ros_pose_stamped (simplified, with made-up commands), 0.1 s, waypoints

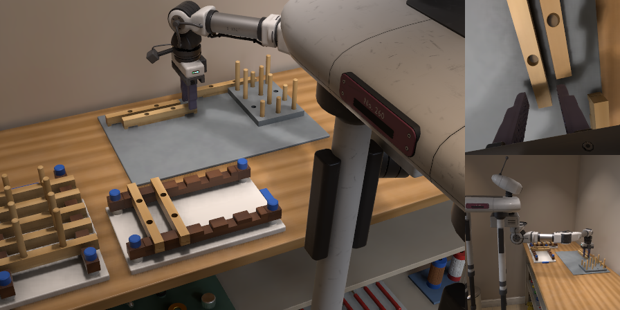R 883 110 45, 0 0 -100, 100 1 0, 36. Base. Camera -467 563 855, 76 -32 -57, -39 -92 0
pose: {position: {x: 0.8834, y: 0.1097, z: 0.0453}, orientation: {x: 0.702, y: 0.712, z: -0.001, w: 0.001}}
gripper: {position: 0.0361}
base: {forward: 0.0000, left: 0.0000, turn_left: 0.000}

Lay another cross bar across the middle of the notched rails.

pose: {position: {x: 0.8835, y: 0.1095, z: 0.0359}, orientation: {x: 0.699, y: 0.715, z: 0.000, w: 0.002}}
